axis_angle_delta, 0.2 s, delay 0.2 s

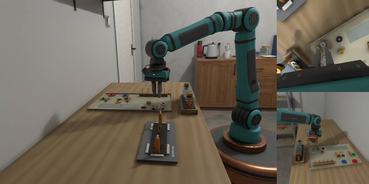R 682 166 881, 0 0 -100, 82 -57 0, 15. Camera 871 1058 1160, -10 -96 -27, -99 12 -5

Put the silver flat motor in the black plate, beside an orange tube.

position: 0.1 0.0 -4.8
